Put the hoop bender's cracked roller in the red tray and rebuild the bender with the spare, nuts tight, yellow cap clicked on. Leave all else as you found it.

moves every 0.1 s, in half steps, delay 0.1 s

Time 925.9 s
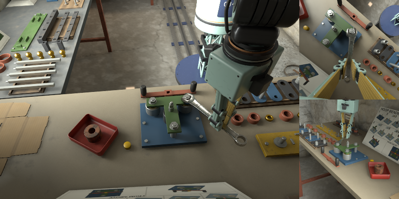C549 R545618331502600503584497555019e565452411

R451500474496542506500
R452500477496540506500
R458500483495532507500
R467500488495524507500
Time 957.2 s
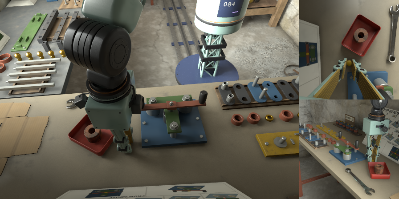C549 R477634325500600500510500599020e526486411

R504452503
R511426508
R520408512
R531400518
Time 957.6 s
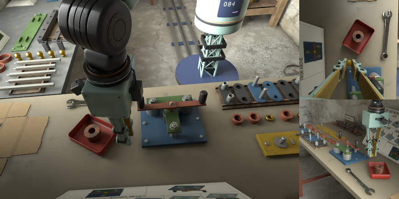C549 R480619326500600499510501599020e529473415

R539400523
R542404525
R543412527
R545442531
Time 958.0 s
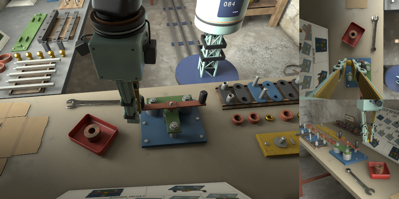C549 R487601330499600498510502599020e535458420

R550474533
R566500540
R577514548
R577524550
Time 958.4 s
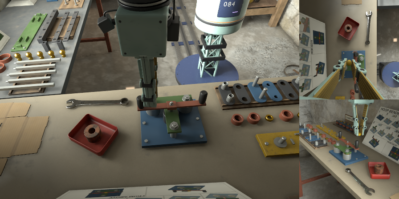C549 R500596339500600499510501599020e542445425

R568536544
R546544528
R523544515
R507534505
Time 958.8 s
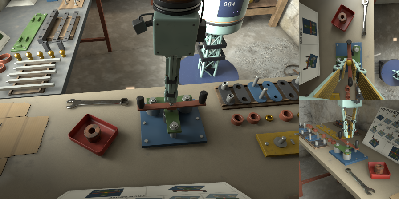C549 R512605347500600500510500599020e548440426

R501522502
hold
hold
hold
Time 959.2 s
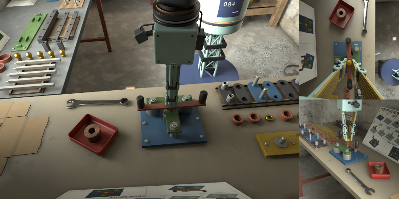C549 R512608347500600501510499599020e547442425

hold
R500506500
R500510500
R500512500
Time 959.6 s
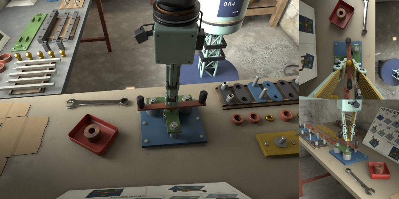C549 R512609347500600501510499599020e547443424

R500508500
R500506500
hold
hold
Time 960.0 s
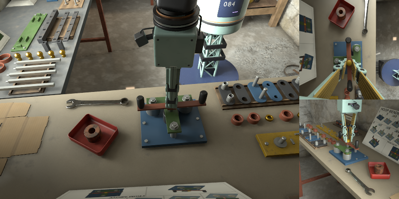C549 R512610347500600501510499599020e547444424

hold
R500506500
R500510500
R500514500
R500516500
R500516500
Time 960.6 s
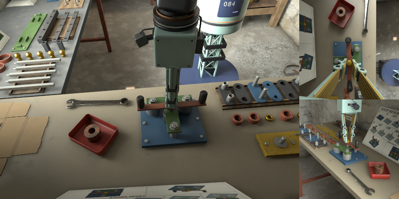C549 R512611347500600500510500599020e547444424

hold
R500510500
R500504500
R500500500
R500496500
R500494500
hold
